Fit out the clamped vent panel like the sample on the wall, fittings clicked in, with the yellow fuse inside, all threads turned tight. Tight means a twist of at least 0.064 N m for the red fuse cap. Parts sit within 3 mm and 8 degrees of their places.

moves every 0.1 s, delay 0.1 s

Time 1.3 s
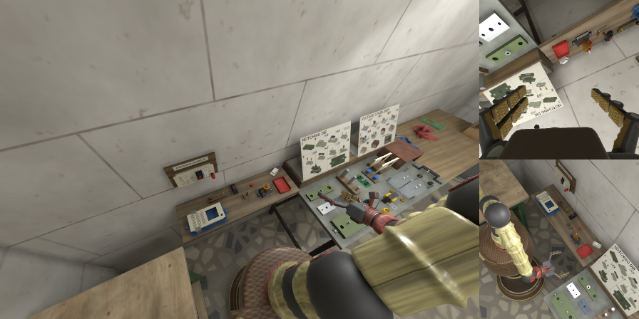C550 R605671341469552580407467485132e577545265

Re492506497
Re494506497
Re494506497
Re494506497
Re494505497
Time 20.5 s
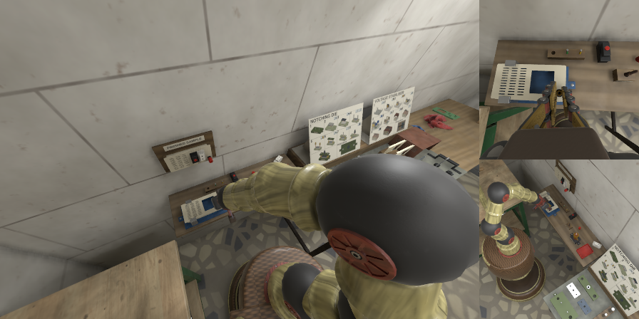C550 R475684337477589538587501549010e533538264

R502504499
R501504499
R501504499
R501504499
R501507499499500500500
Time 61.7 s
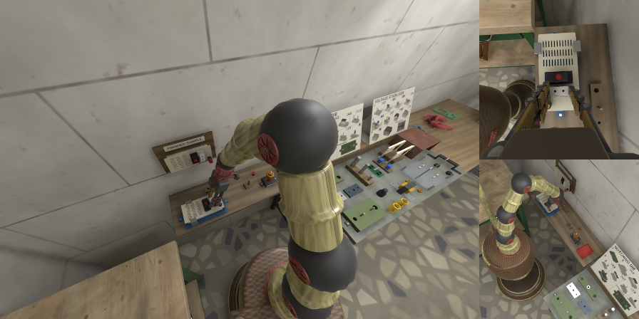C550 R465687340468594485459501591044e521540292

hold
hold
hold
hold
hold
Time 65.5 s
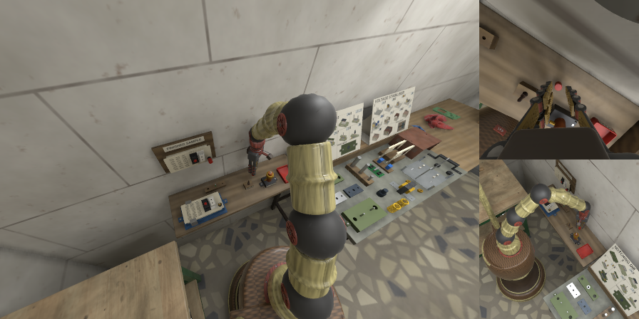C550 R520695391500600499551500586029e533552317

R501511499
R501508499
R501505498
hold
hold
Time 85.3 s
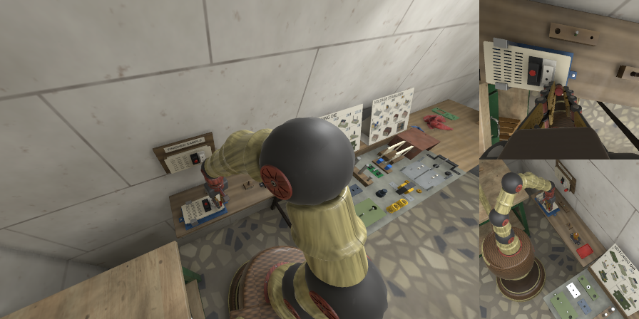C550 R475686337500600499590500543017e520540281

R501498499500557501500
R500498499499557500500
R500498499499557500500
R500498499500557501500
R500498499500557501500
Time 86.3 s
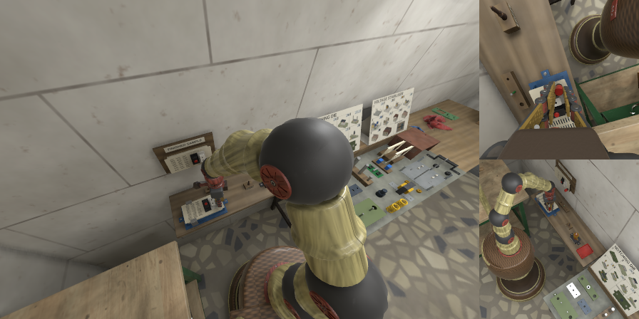C550 R475686337500600499492499400017e520540281

R501498499500549500500
R501497499500511500500
R501498499500469501500
R501499499500448501500
R502499499500445500500
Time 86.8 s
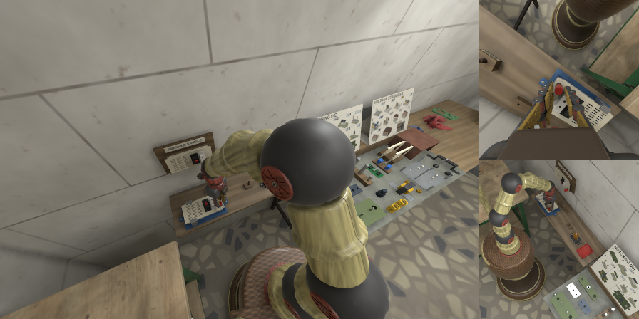C550 R474686337499600499484499401024e521540281

R501498499501445500500
R501498499501444500500
R502498499500444500500
R502499499500445501500
R501499500500445501500
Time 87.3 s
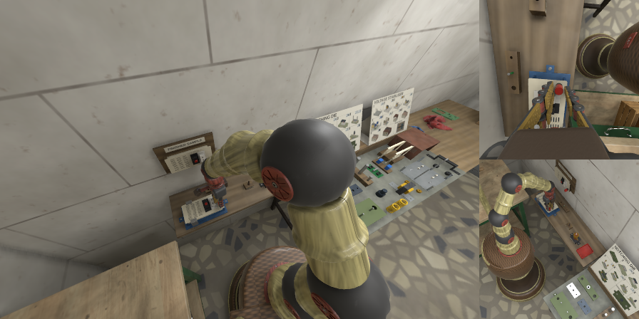C550 R475686337499600499576500435024e521540281

R501498500501444500500
R501498499501444500500
R501498499500445500500
R501498499500445500500
R501498500501445501500
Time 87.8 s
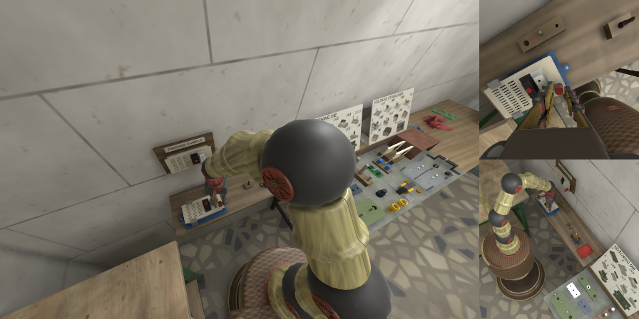C550 R475686337500600499595500531024e521540281

R501499499501444501500
R501498499500444500500
R501498499500445500500
R501498499501445500500
R502499499501445501500
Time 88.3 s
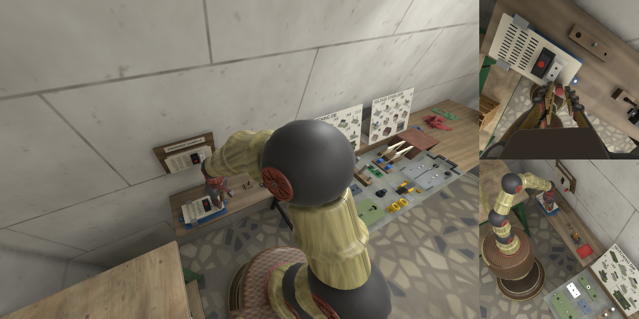C550 R475686337500600499533501594024e521540281

R501499499500444501500
R501498499500444500500
R501498499501445500500
R501499499501445500500
R502499499501444501500
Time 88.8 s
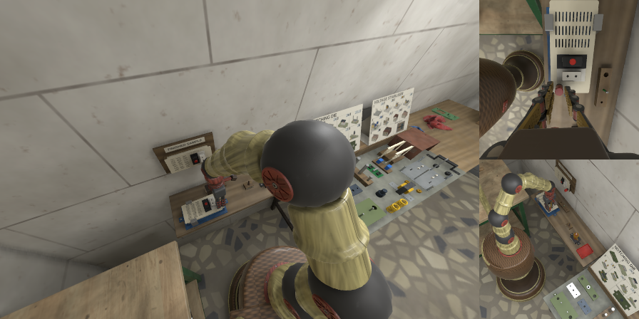C550 R475686337500600499437501578024e521541281

R501498499501444501500
R501498499501445500488
R501498499500445500500
R501498499500448500500
R501498500500467500500
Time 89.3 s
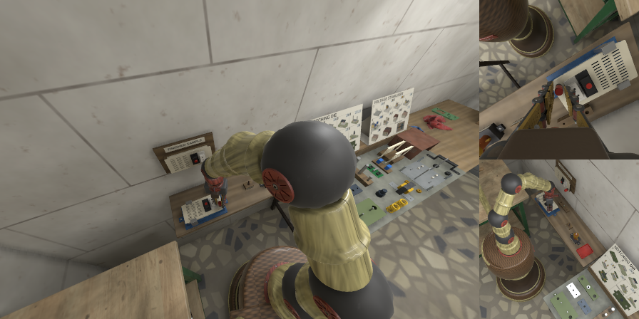C550 R475686337500600499401500487021e521541281

Re495495506
hold
Re497496505
R501498499501500501500
hold
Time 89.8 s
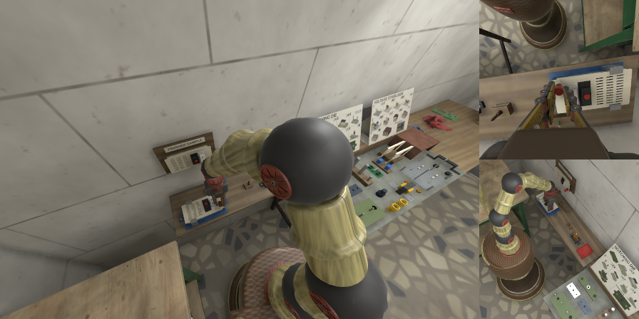C550 R475686337500600499405499468017e520540281

R501498500500500500500
hold
hold
R501498499500522500500
R501498499500544500500
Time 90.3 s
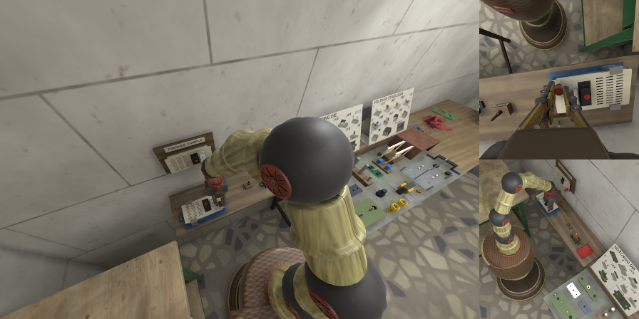C550 R475686337500600499402499479017e520540282

R501498499500553500500
R501498499500554500500
R501498499500554500500
R501498499499554500500
R501498499499554500500
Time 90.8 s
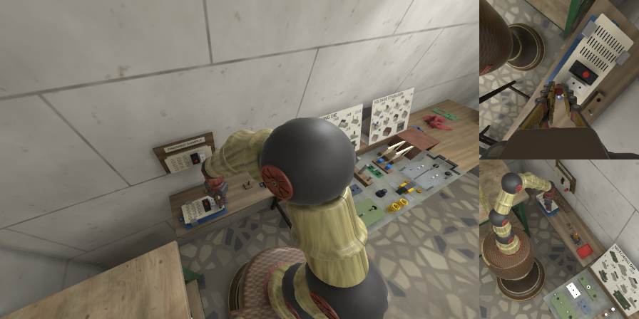C550 R474686337499600499429500570017e520540281

R502498499499554500500
R502498499499554500500
R501498499499554500500
R501498498499554499500
R501498498499554500500
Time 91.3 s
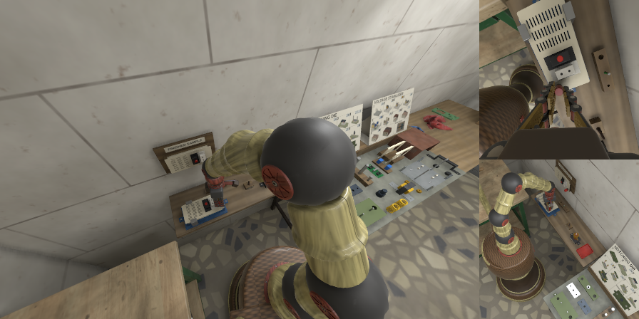C550 R475686337500600500520500598017e520540281

R501498498499554500500
R501498498499555500500
R501498498499555500500
R501498498499554501500
R501498498499554501500
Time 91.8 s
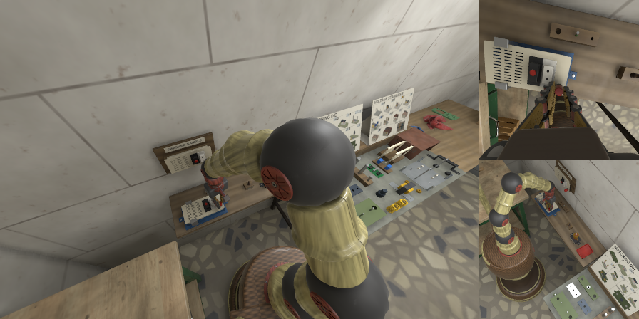C550 R475686337500600500593500536017e520540280

R501498498499554501500
R500498498499554500500
R500498498499554500500
R500498499499554501500
R500498499499554501500
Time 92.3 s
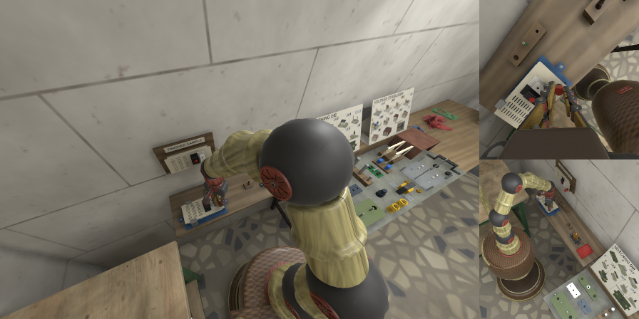C550 R475686336500600499586499450017e520540281

R500498499500554501500
R500498499500553500500
R500498499500547501500
R500498499500539501500
R500498499500528501500
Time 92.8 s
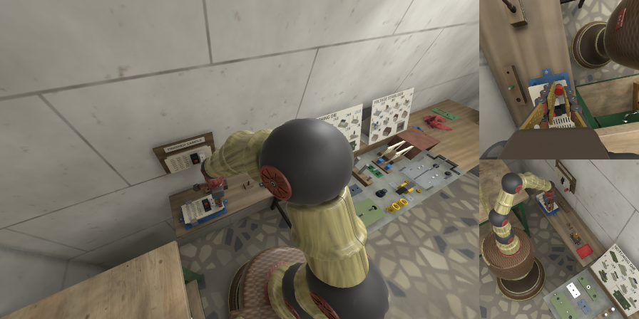C550 R475686337500600499512499401017e520540281

R501498499500519500500
R501498499500512500500
R501498499500508500500
R501498499500505500500
hold
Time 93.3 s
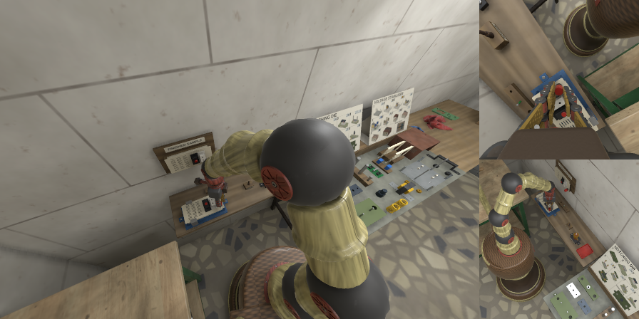C550 R475686337500600499484499401017e520540281

hold
R501498499500500501525
hold
R501497499
hold
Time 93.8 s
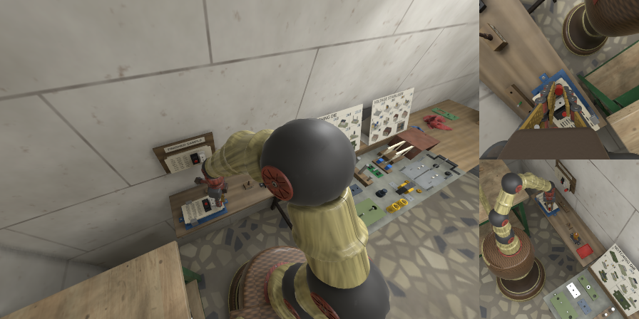C550 R475686336499600499484499401017e521540281

hold
hold
hold
hold
hold
hold
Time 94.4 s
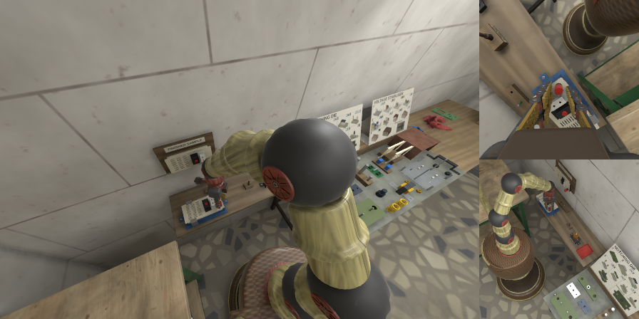C550 R474686337499600499484499401042e521540281

hold
hold
R501498499
R501493499
R502487499
R503483496501500501500
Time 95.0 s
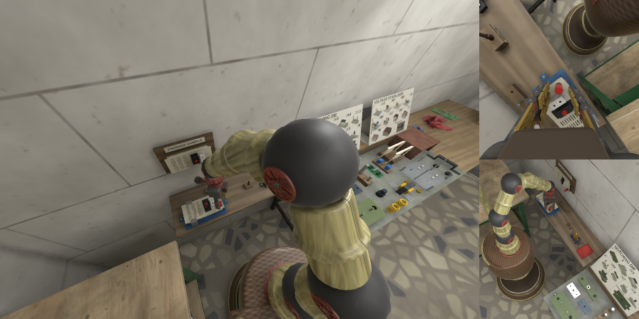C550 R475683336499600499484499401042e522539279

R505482492503500502500
R507480488506500505500
R508479487509500507500
R508482490512500509500
R508487493513500510500
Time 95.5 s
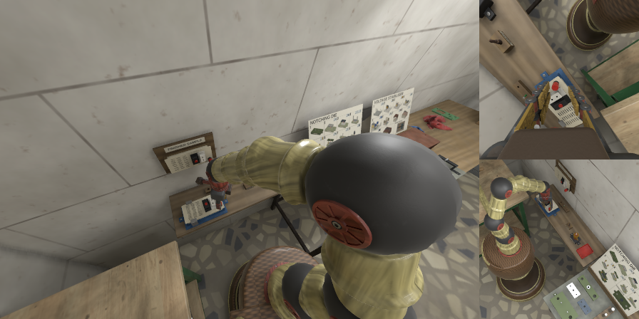C550 R478674332487598515483513402042e534534264

R508489495511501510500
R507487495510501508500
R507485494507500506500
R506485493504500504500
R504489495502500502500
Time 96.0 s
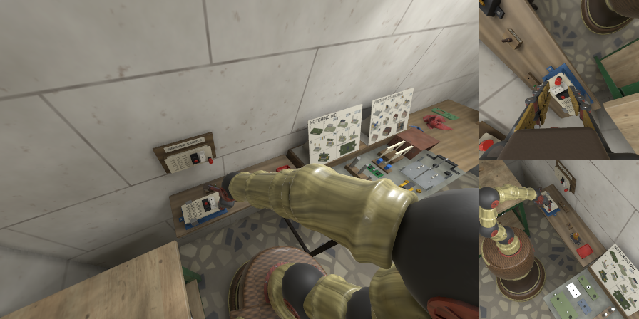C550 R480668329476593528481524405042e545533250

R502495498
hold
hold
hold
hold
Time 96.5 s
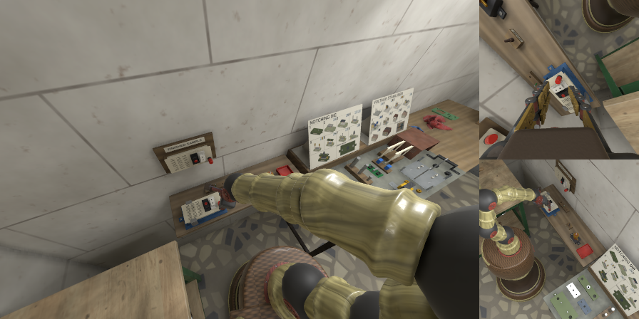C550 R481667329476593528481524405042e546533248

hold
hold
hold
hold
hold
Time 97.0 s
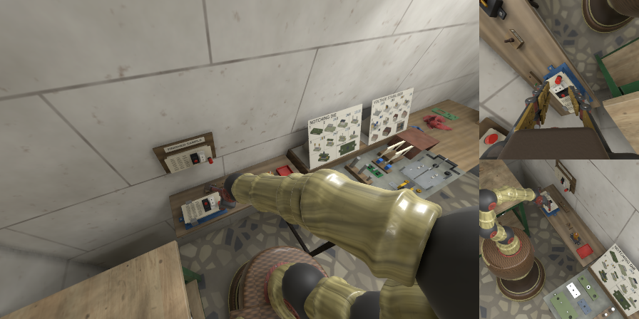C550 R481667329476593528481524405042e546533249

hold
hold
hold
hold
hold
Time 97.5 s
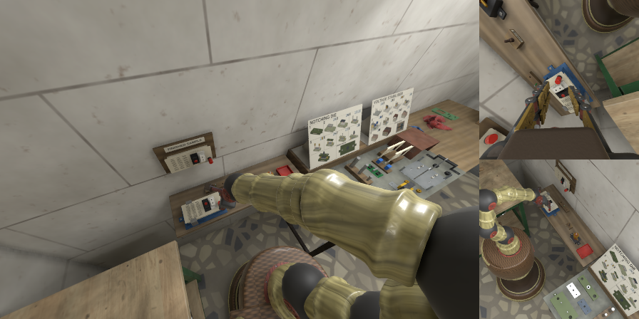C550 R481667329476593528481524405042e546533248

done
